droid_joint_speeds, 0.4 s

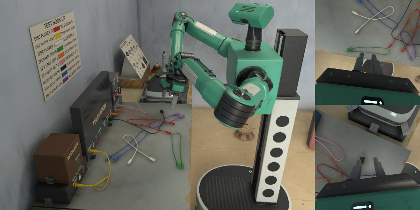R joints 118 21 -124 122 -92 79 -29, 486 -131 116, 24 -35 -91, -83 -56 0, 34. L joints 121 68 -99 136 100 -90 67, 424 283 251, 22 0 -97, 0 -100 0, 22. Torso joints 531. Base. Camera 357 1402 809, 11 -89 -44, -99 -11 -2

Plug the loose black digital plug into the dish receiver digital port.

[-0.27, -0.32, -0.11, -0.46, 0.10, 0.13, 0.49, 0.69, 0.15, 0.62, 0.14, 0.09, 0.27, -0.42, -0.45, 0.80, 0.005, 0.000, 0.000, 0.000]
